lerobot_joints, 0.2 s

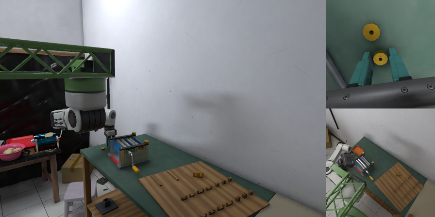R joints -91 76 92 73 -77 -84 31, 682 426 17, 0 0 -100, 25 97 0, 34. Torso joints 353. Base. Camera -2 -701 569, 72 67 -21, 69 -73 4
{"j1.pos": -91.0, "j2.pos": 75.9, "j3.pos": 91.9, "j4.pos": 73.5, "j5.pos": -77.1, "j6.pos": -84.3, "j7.pos": 31.0, "grip.pos": 36, "t1.pos": 353.3, "forward.pos": 0.0, "left.pos": 0.0, "turn_left.pos": 0.0}

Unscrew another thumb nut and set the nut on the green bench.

{"j1.pos": -91.2, "j2.pos": 76.1, "j3.pos": 91.8, "j4.pos": 73.8, "j5.pos": -77.3, "j6.pos": -84.5, "j7.pos": 30.9, "grip.pos": 36, "t1.pos": 353.3, "forward.pos": 0.0, "left.pos": 0.0, "turn_left.pos": 0.0}
